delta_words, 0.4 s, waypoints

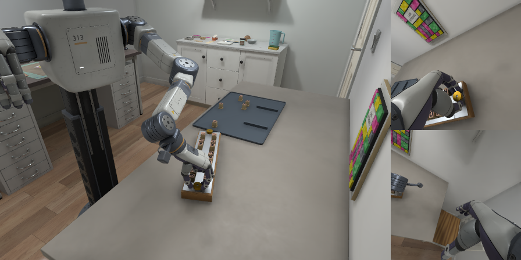R -348 173 445, 0 100 0, 73 0 -69, 96, tips 15 -12 123, 21 106 124, 4 106 125, -13 107 122, -28 104 102. L 7 522 563, 0 100 0, -100 0 -5, 23, tips 15 -29 124, 24 -66 125, 6 -67 125, -10 -40 64, -21 -39 58. Base. Camera 1434, 0 50 86, 100 -1 0

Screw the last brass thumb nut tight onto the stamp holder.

R right 1 up 1 away 1 L right 1 down 1 away 2 ccw 1 close 18t501485495i499506498m500508497r500500500l500500499 B500500500
